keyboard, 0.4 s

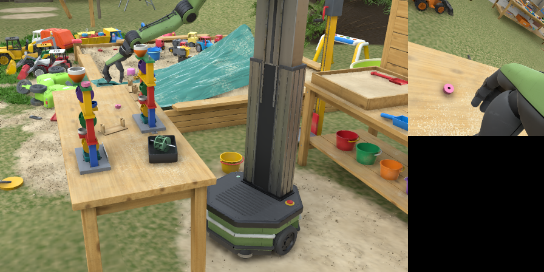R -425 625 2005, 1 100 1, -99 0 16, 45, tips 15 17 124, 21 77 125, 4 77 125, -12 78 122. Base. Camera 776, 1 42 91, 100 -1 0

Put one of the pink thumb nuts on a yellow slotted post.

> d2 f10 w4 k1 e1 x1
